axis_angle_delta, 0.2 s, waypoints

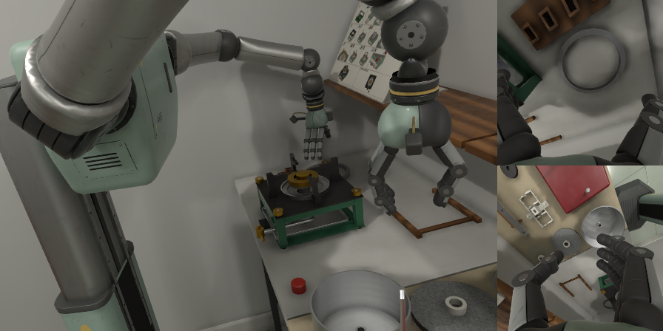R 524 -219 1144, 0 0 -100, -96 27 1, 51, tips 0 -35 145, 23 33 146, 0 34 147, -23 33 147. L 488 588 918, 3 -2 -100, 41 91 -1, 126, tips 0 99 128, 23 -98 132, 0 -100 130, -23 -99 131. Base. Camera 340 -740 1448, -8 92 -38, 99 2 -17

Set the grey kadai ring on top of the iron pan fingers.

right position: 0.0 0.0 0.0; gripper: 5.2; thumb: 0.0 0.0 0.0; index: 0.0 0.0 0.1; middle: 0.0 0.0 0.0; ring: 0.0 0.0 -0.1
left position: 0.0 0.2 -0.3; rotation: 0.04 0.01 -1.00 5.0; thumb: 0.0 -0.8 0.7; index: 0.0 0.7 0.4; middle: 0.0 1.0 0.6; ring: 0.0 0.9 0.5
base: 0.0 0.0 0.0
